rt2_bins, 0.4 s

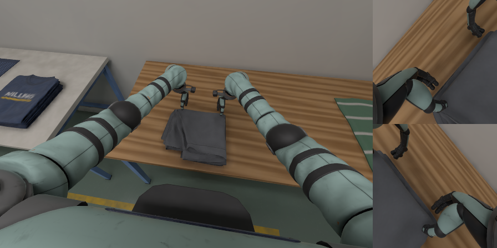R 567 -90 870, -43 2 -90, 90 12 -43, 38, tips 12 14 104, 18 65 105, 3 65 105. L 576 96 871, -43 -2 -90, -90 13 43, 37, tips 13 -15 104, 18 -64 106, 3 -64 105. Base. Head 8 55. Camera 82 10 1472, 54 8 -84, 14 -99 0

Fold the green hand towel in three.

0 136 123 145 131 101 126 111 128 126 128 128 130 128 128 130 128 136 132 145 126 101 130 116 128 131 128 128 125 128 128 125 128 128 128 128 128 128
